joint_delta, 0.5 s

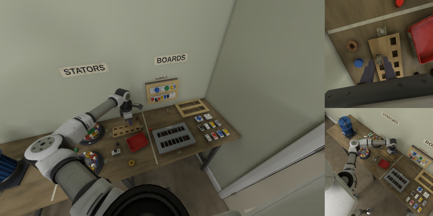R joints -48 87 95 91 93 85 46, 790 20 47, 0 0 -100, -100 0 0, 24. Torso joints 624. Base. Camera 249 -26 641, 69 -23 -68, -32 -95 0

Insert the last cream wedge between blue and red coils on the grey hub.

R500500500500500500496476
